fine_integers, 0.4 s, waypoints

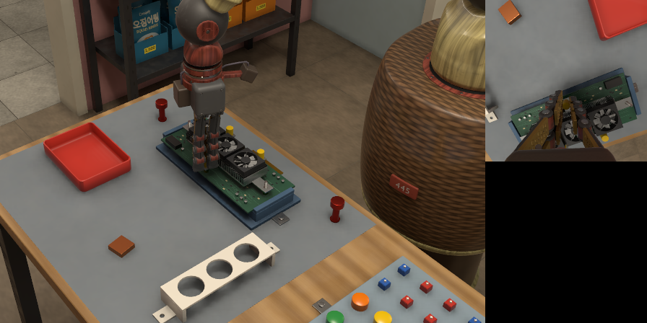R 469 -265 70, 0 0 -100, -43 -90 0, 12. Camera 1139 458 885, -56 -52 -64, -70 71 3
46896,-26509,6991,30625,-6860,16,1221

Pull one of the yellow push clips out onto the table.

47498,-26486,10802,30636,-6860,20,0
